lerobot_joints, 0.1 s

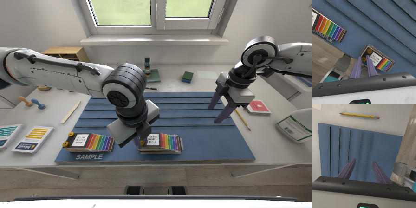R joints 107 57 -105 113 -81 86 -36, 418 -256 87, 0 0 -100, -100 -1 0, 66. L joints 98 24 -92 127 96 -87 146, 293 53 81, 0 0 -100, 68 -73 0, 18. Torso joints 240. Base. Head 0 49. Camera 148 0 456, 66 0 -75, 0 -100 0
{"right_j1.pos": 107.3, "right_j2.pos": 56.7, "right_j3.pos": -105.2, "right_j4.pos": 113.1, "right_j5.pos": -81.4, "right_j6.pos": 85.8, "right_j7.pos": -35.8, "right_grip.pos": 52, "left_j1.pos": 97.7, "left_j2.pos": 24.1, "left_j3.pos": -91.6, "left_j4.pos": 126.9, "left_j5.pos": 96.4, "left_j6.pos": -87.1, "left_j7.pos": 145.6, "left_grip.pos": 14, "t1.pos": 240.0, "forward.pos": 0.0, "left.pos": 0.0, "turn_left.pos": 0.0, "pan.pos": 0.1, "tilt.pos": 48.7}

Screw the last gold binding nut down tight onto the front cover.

{"right_j1.pos": 107.3, "right_j2.pos": 56.7, "right_j3.pos": -105.2, "right_j4.pos": 113.1, "right_j5.pos": -81.4, "right_j6.pos": 85.8, "right_j7.pos": -35.8, "right_grip.pos": 52, "left_j1.pos": 96.7, "left_j2.pos": 24.1, "left_j3.pos": -90.8, "left_j4.pos": 127.0, "left_j5.pos": 95.9, "left_j6.pos": -87.9, "left_j7.pos": 128.7, "left_grip.pos": 9, "t1.pos": 240.0, "forward.pos": 0.0, "left.pos": 0.0, "turn_left.pos": 0.0, "pan.pos": 0.0, "tilt.pos": 48.7}
